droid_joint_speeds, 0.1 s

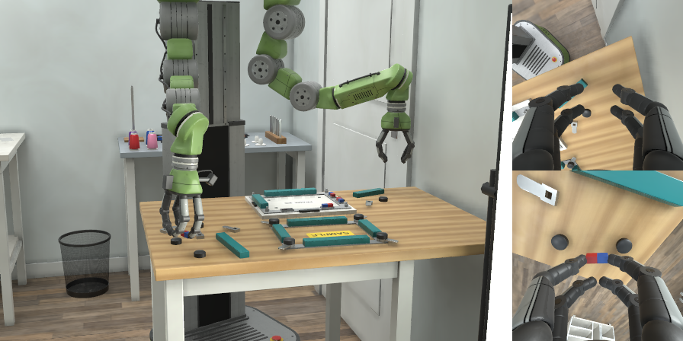R joints 27 17 37 41 138 112 112, 543 -460 53, 1 -12 -99, 100 8 0, 27, tips 18 -22 147, 18 21 146, -18 9 143, -18 -10 143. L joints 30 -23 71 61 54 -140 -111, 414 391 117, 0 0 -100, 71 71 0, 41, tips 19 29 147, 18 -28 147, -18 -28 146, -18 29 146. Torso joints 758. Base. Camera 1861 -1165 509, -80 56 -20, 57 82 0

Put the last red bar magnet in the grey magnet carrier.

[-0.41, -0.98, 0.63, 0.68, -0.20, 0.37, -0.50, 0.90, 0.000, -0.012, 0.003, 0.000, 0.011, 0.011, 0.000, 0.016, 0.014, 0.000, -0.016, 0.014, 0.00, 0.00, 0.00, 0.00, 0.00, 0.00, 0.00, 0.67, 0.000, 0.000, 0.000, 0.000, 0.000, 0.000, 0.000, 0.000, 0.000, 0.000, 0.000, 0.000, 0.000, 0.000, 0.000, 0.00]
